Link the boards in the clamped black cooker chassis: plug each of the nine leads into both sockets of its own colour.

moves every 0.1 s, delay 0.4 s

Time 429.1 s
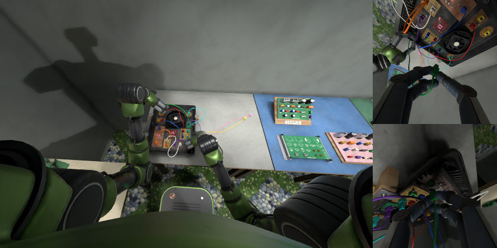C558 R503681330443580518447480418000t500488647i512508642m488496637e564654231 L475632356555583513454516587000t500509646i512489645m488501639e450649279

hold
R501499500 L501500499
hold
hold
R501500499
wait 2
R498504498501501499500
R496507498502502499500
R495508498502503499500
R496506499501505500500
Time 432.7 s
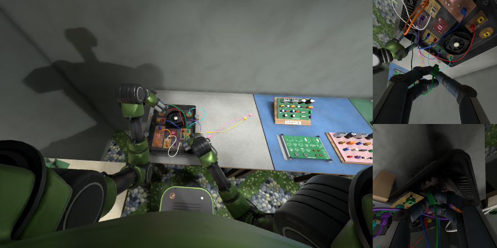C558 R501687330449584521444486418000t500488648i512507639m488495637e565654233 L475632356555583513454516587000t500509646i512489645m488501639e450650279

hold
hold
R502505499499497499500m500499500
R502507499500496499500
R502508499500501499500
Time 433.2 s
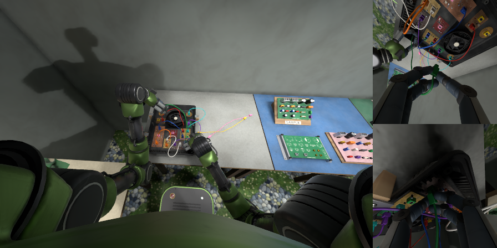C558 R501687330449584520444486418000t500488648i512507639m488495636e565654233 L475632356554583513454516587000t500509646i512489645m488501639e450650279

R502510499500507500500
R503511499499505500500
R503513499499500500500
R503514499499497499500m500498501
R504515498m500496501
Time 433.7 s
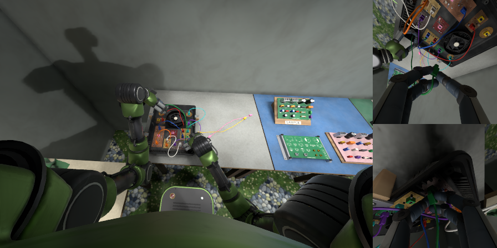C558 R501687330449584519446486417000t500488648i512507639m488495636e564654233 L475632356554583513454516587000t500509646i512489645m488501639e450650279

R504515498m500495500
R505513498m500493499
R505507499m500492497
R503499499
R502498500
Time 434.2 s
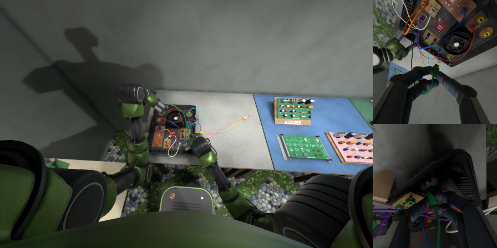C558 R501687331449583521444486418000t500489647i512507639m488496637e565654233 L475632356555583513454516587000t500509646i512489645m488501639e450650280

Rm500501499
hold
R501500499500500500500
Rm500499498
Rm500498497
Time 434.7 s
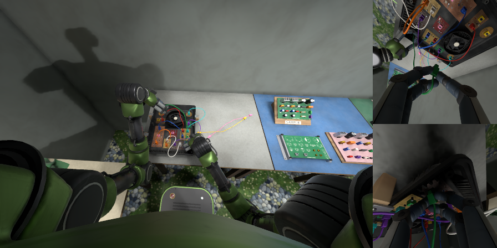C558 R501688330450584520444486418000t500488648i512507640m488494637e564654232 L475632356554583513454516587000t500509646i512489645m488501639e450650279

R500500499
hold
hold
hold
R500499499
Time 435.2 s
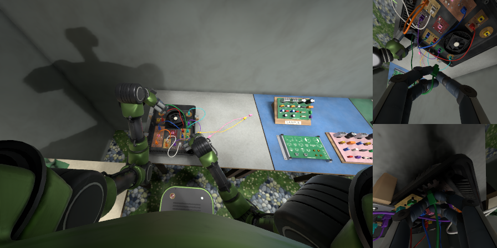C558 R501688330450584520444485418000t500488648i512507640m488495636e564654232 L475632356554583513454516587000t500509646i512489645m488501639e450649279

R500498499
hold
R500498499
R500498499
hold
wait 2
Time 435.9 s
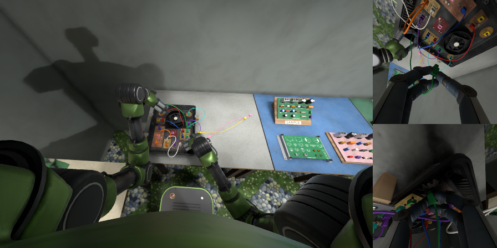C558 R501687329450584520444485418000t500488648i512507640m488495636e564654232 L475632356554583513454516587000t500509646i512489645m488501639e450649279

R500498500
R500496499
R500494499
R501492499
R503491499
R506491500
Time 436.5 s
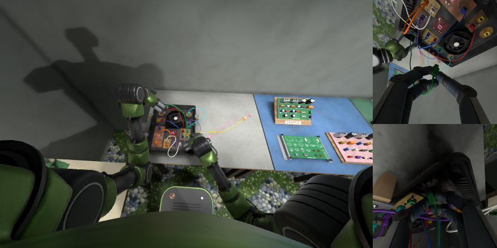C558 R501687330450584520444485418000t500488648i512507640m488495636e564654232 L475632356554583513454516587000t500509646i512489645m488501639e450650279

R506494499
hold
R501498499
hold
hold
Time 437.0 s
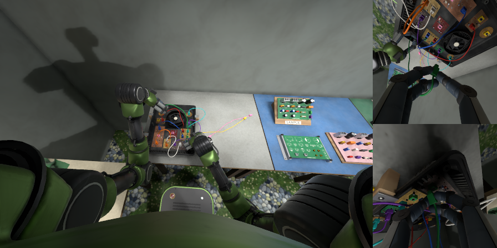C558 R503684330450584520444485418000t500488648i512507640m488495636e564654232 L475632356554583513454516587000t500509646i512489645m488501639e450650279

hold
R496503499502499494500
R492507498504499489500
R491508498503501489500
R493506499502504493500
R496504500501508498500
R498504499500510500500
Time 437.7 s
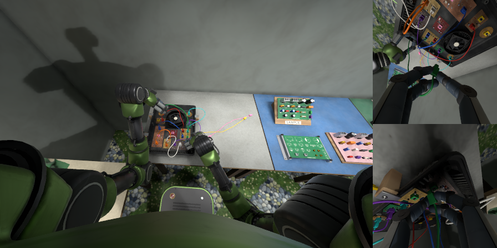C558 R503683330450584520444486418000t500488648i512507640m488495636e564654232 L475632356554583513454516587000t500509646i512489645m488501639e450650279

R500503499500512501500
R500502499500510501500
R501501499501499503500
R501502499501485504500
R502502499500476504500
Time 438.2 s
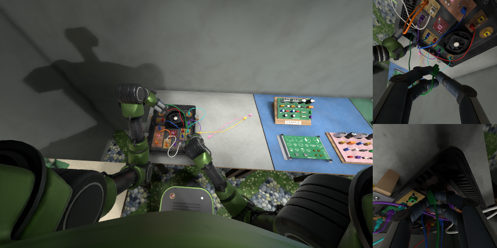C558 R500686330461588525438494422000t500488648i512507640m488495636e564654235 L475632356554583513454516587000t500509646i512489645m488501639e450650279

R502502499500475505500
R502503500501491506500
R501503500501508507500
R500504499501513506500
R500506499501510505500
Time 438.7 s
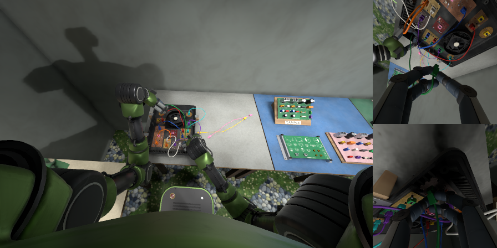C558 R500687329457587524440492420000t500488648i512507640m488495636e564654233 L475632356554583513454516587000t500509646i512489645m488501639e450649279

R500508499500503503500
R500510500500499502500
R499512500m500499500
R499514500500498500500m500498501
R499514500m500497501
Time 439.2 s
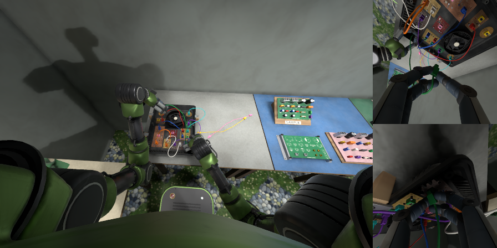C558 R501688330449583523444488418000t500488648i512507640m488495636e566654231 L475632356554583513454516587000t500509646i512489645m488501639e450650279

Rm500496501
R500509500m500496500
R500504500m500495498
R500503500
hold
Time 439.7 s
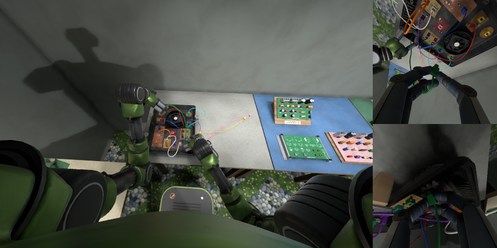C558 R501688330446581523446488417000t500489647i512507639m488495637e566654231 L475632356554583513454516587000t500509646i512489645m488501639e450650280

Rm500500499
hold
hold
Rm500500498
Rm500499497
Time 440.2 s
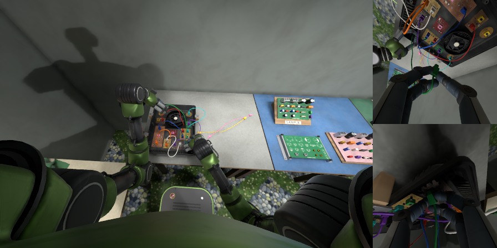C558 R501688330447582523446487417000t500488648i512507639m488494637e566654230 L475632356554583513454516587000t500509646i512489645m488501639e450649279

R499503500m500498496
R499501500
R499499500
R499498500
R499497500
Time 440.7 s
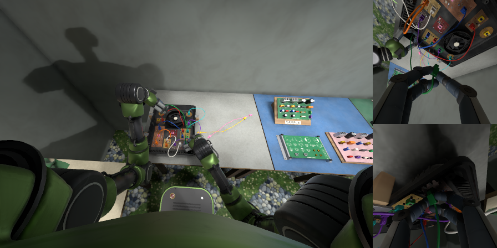C558 R501688330447582523446487417000t500489647i512507639m488496636e566654230 L475632356554583513454516587000t500509646i512489645m488501639e450650279

hold
Rm500498502
hold
Rm500497503
Rm500496502
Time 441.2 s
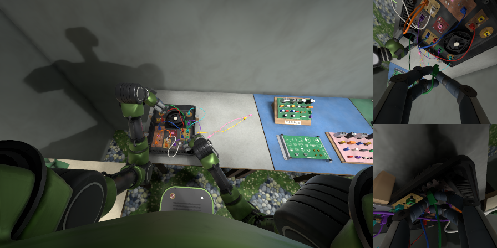C558 R501688329447582522446487417000t500489647i512507640m488496635e566654230 L475632356554583513454516587000t500509646i512489645m488501639e450649279

Rm500496501
Rm500497498
hold
R500498499
R500496499
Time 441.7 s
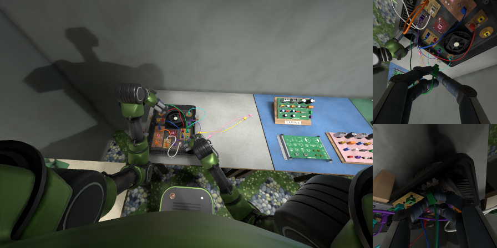C558 R501687330447582523446487417000t500488648i512506640m488494638e566654230 L475632356554583513454516587000t500509646i512489645m488501639e450650279

R499494499
R500492499
R503490499
R506490499
R506493499
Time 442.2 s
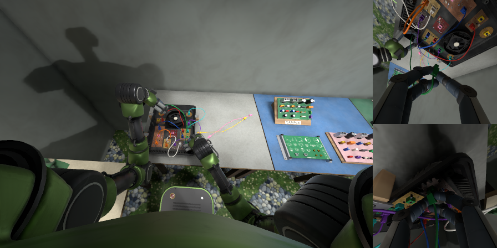C558 R501687330447582523446487417000t500488648i512506640m488494638e566654230 L475632356554583513454516587000t500509646i512489645m488501639e450650279

hold
hold
hold
R500497499 L501500499
R503485499 L507501499
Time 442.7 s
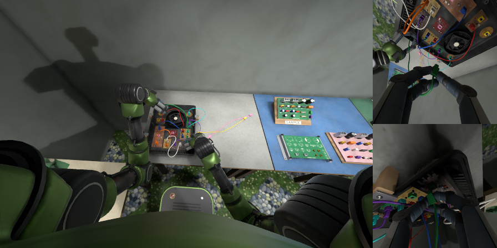C558 R502683329447582523446488417000t500488648i512506640m488494638e566654230 L475632356554583513454516587000t500509646i512489645m488501639e450650279

R506469499 L515502498
R511449499499502498500 L525504498500501502500
R516435499497503496500 L533506497500502504500
R525428502496504494500 L538507497499504506500
R534430505495505493500 L540507498499505508500
R547440510494506492500 L540506498499506510500
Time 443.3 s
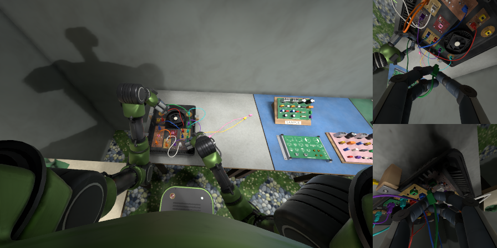C558 R503681329447582522446487417000t500488648i512506640m488494638e565654230 L476632356554583513454516587000t500509646i512489645m488501639e451650278

R559453514493507490500 L540506498499506511500
R568469518492508489500 L540507497498507512500
R573482520492508489500 L540506497498507512500
R576491522492509489500 L540506497498507512500
R578496523492508489500 L541506497499507512500
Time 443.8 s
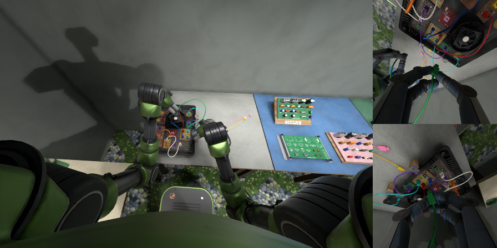C558 R515652331455587521440488421000t500488648i512506640m488494638e558655244 L492635355547588509458513590000t500509646i512489645m488501639e457649280

R578499523492508489500 L540507497499507512500
R578499523492508489500 L540507497499506511500
R578499523493507490500 L540507497499506510500
R577499523494506491500 L539507497499505508500
R572500522496505493500 L536506497499504506500
